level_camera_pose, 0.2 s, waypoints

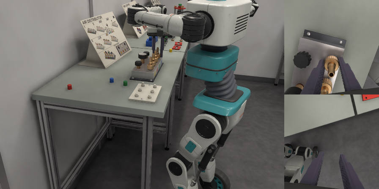R 377 362 1688, 0 100 0, 63 0 78, 40. L 103 459 1515, 0 100 0, 99 0 16, 36. Base. Camera 1390, 1 43 90, 100 -2 0
R594591672500600500563500578040 L526615629500600500599500516036 B500500500

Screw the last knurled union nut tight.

L526615629500600500596500472022
